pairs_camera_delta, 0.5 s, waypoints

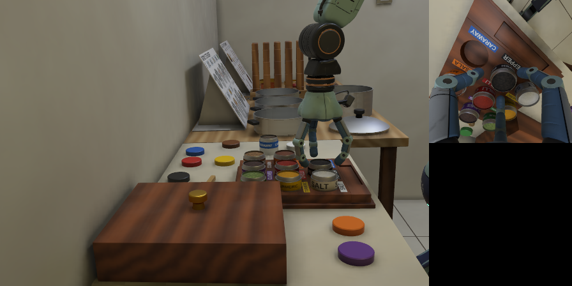R 232 31 947, 5 96 26, 4 26 -96, 67, tips 0 -41 147, 36 21 147, -36 21 147. Base. Camera 367, -6 -96 -27

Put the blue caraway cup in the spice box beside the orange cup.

position x=-32 y=-62 z=+86 rotation rx=+0.5 ry=+0.0 rz=-0.1 grip=+1 thumb thumb_x=+0 thumb_y=+0 thumb_z=+0 index index_x=+1 index_y=+0 index_z=+0 middle middle_x=+0 middle_y=+0 middle_z=+0 | base forward=+0 left=+0 turn_left=+0.0
